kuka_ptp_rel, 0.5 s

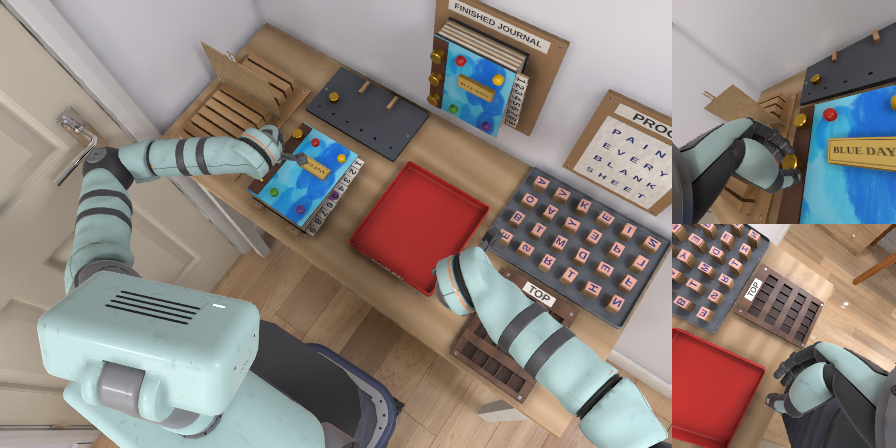R joints 104 79 -89 133 -102 82 -17, 392 -157 167, 28 65 -71, -28 -65 -70, 19, tips 12 24 104, 20 55 105, 5 56 105. L joints 49 61 -44 120 83 -130 144, 485 280 65, 0 -1 -100, -74 -67 1, 16, tips 12 -25 104, 21 -53 105, 5 -53 105. Torso joints 243. Base. Camera 163 -223 1029, 24 29 -92, 54 -83 -12

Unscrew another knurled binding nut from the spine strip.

R: PTP_REL {A1 -0.07, A2 0.10, A3 -0.03, A4 -0.06, A5 0.03, A6 -0.06, A7 -0.17}
R: GRIP(19.8)
L: PTP_REL {A1 -11.86, A2 8.02, A3 11.05, A4 2.53, A5 -14.18, A6 40.84, A7 -59.65}
L: GRIP(23.8)
L: SET_thumb({thumb_x -0.7, thumb_y 13.0, thumb_z 3.0})
L: SET_index({index_x 0.7, index_y -8.7, index_z 1.5})
L: SET_middle({middle_x 0.0, middle_y -8.3, middle_z 1.9})
